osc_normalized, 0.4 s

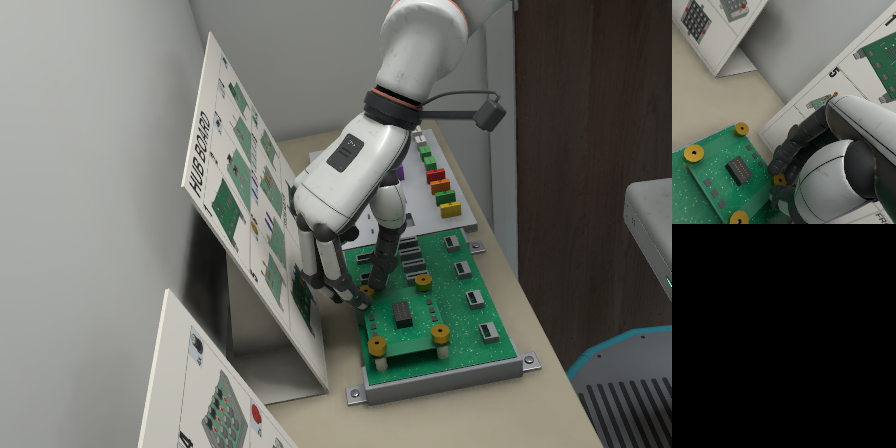R 588 219 58, -1 1 -100, 86 52 -1, 7, tips 19 52 175, 33 80 177, 9 81 178, -14 57 87, -30 57 78. Camera 528 809 561, 11 -82 -57, -99 -2 -17

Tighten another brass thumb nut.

[-0.002, 0.011, -0.002, -0.005, -0.006, -0.462, 1.00, 0.007, 0.002, 0.000, 0.000, 0.000, 0.000, 0.000, 0.000, 0.000, 0.002, 0.005, -0.024, -0.006, 0.010, -0.026]
